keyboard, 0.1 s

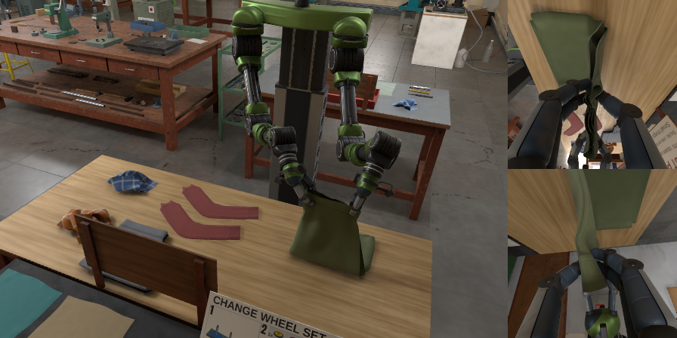R 222 784 1068, 59 76 -26, 40 0 92, 0, tips 0 -9 146, 12 6 147, -12 7 148. L 350 785 1017, -19 98 6, -42 -2 -91, 0, tips 0 5 147, 12 -9 148, -12 -10 147. Base. Camera 1832, 2 53 85, 100 -3 0

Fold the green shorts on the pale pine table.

R> f4 w5 k1 L> d1 f4 w5 k1
